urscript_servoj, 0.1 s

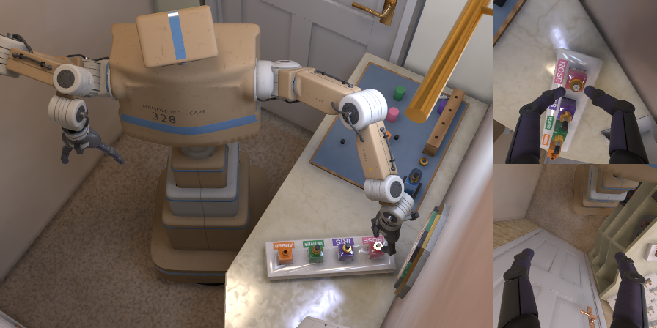R joints 159 28 -111 112 -84 59 75, 281 -226 1210, 0 0 -100, 0 100 0, 126, tips 0 -74 146, 0 74 147. L joints -47 141 -4 77 -30 43 -33, 404 560 964, 0 0 -100, 92 38 0, 29, tips 0 23 146, 0 -22 146. Torso joints 507. Base. Camera 1020 223 2571, -47 -3 -88, -2 100 -2
servoj([2.7666, 0.4860, -1.9412, 1.9462, -1.4657, 1.0256, 1.3105]) # right
rq_move(0) # right
set_thumb([0.000, -0.074, 0.146]) # right
set_index([0.000, 0.074, 0.147]) # right
servoj([-0.8122, 2.4676, -0.0728, 1.3372, -0.5231, 0.7570, -0.5676]) # left
rq_move(196) # left
set_thumb([0.000, 0.023, 0.146]) # left
set_index([0.000, -0.022, 0.146]) # left
set_torso([0.507])
set_base([0.000, 0.000, 0.0000])

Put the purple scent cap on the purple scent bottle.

servoj([2.7675, 0.4859, -1.9408, 1.9461, -1.4661, 1.0263, 1.3104]) # right
servoj([-0.6877, 2.4040, -0.0653, 1.3640, -0.6753, 0.7711, -0.6057]) # left
rq_move(147) # left
set_thumb([0.000, 0.035, 0.146]) # left
set_index([0.000, -0.035, 0.146]) # left
set_base([0.000, 0.000, -0.0001])
